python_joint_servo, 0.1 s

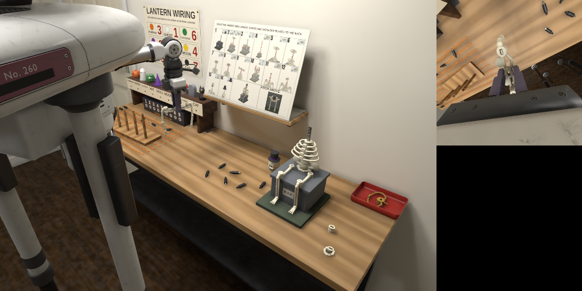R joints -55 100 82 99 79 95 -4, 748 42 1030, 1 0 -100, -65 -76 0, 19. Torso joints 662. Base. Camera -223 -500 1482, 81 31 -50, 35 -94 -2
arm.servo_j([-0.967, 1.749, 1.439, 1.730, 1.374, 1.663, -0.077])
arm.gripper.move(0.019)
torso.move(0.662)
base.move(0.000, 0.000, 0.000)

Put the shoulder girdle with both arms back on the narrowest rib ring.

arm.servo_j([-0.905, 1.766, 1.416, 1.785, 1.348, 1.670, -0.066])
arm.gripper.move(0.011)
